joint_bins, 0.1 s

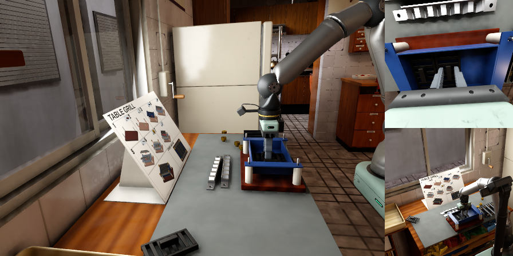R joints 6 15 16 116 -5 50 13, 466 59 78, 0 0 -100, 0 -100 0, 26. Torso joints 480. Base. Camera 568 865 410, 17 -94 -29, -98 -17 -5

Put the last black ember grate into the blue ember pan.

128 125 128 126 129 132 127 60 128 128 128 128
